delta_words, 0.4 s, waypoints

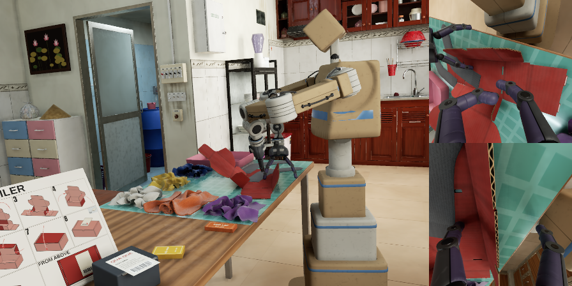R 284 469 1772, -2 97 -25, 98 -3 -20, 126, tips 0 -75 146, 0 74 146. L 183 383 1594, 19 86 47, -6 49 -87, 0, tips 0 0 146, 0 -11 108. Base. Camera 1287, -1 16 99, 100 7 0

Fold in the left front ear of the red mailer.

R right 1 down 5 away 1 tipright 2 close 9t500504501i500501500 L right 50 down 65 near 40 tipaway 6 tipright 8t500500500i500500501 B500500500
